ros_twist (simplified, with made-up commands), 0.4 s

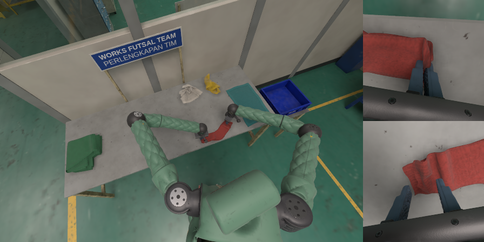R 766 -74 854, 0 0 -100, -83 56 0, 44. L 592 162 823, 1 0 -100, -26 96 -1, 5. Base. Camera 71 156 2160, 45 14 -88, 12 -99 -9

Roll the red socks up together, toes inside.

right_twist: {linear: {x: -0.102, y: -0.085, z: 0.084}, angular: {x: 0.00, y: 0.01, z: -0.33}}
right_gripper: {position: 0.044}
left_twist: {linear: {x: 0.000, y: 0.000, z: 0.000}, angular: {x: 0.00, y: 0.00, z: 0.00}}
left_gripper: {position: 0.000}
cmd_vel: {linear: {x: 0.000, y: 0.000}, angular: {z: 0.000}}
